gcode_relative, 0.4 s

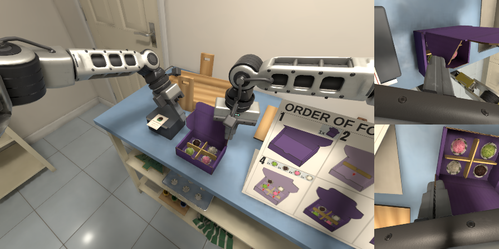R 463 -84 133, 1 0 -100, 10 100 0, 1. L 532 69 128, -17 -52 -84, -63 -60 49, 0. Base. Camera 121 9 512, 70 8 -71, 11 -99 0

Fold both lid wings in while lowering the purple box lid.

T1 G91 G1 X-14.4 Y17.2 Z-11.5 A-1.7 B-13.5 C-17.8 S0.0
T2 G91 G1 X-21.9 Y-1.0 Z-13.1 A0.0 B0.0 C0.0 S1.0
